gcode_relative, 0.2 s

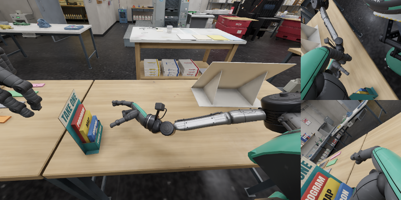R 467 -34 135, 23 97 -8, 97 -23 0, 96, tips 15 -12 123, 23 106 124, 7 106 125, -10 40 66, -21 39 59. L 352 155 342, 4 4 -100, 37 93 5, 96, tips 16 13 123, 23 -104 125, 6 -106 125, -10 -40 66, -22 -39 60. Base. Camera 115 -34 493, 69 -31 -66, -38 -92 3

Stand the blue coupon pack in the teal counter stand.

T1 G91 G1 X5.8 Y-23.8 Z22.8
T2 G91 G1 X0.0 Y0.0 Z0.0 A0.0 B0.0 C0.0 S95.8
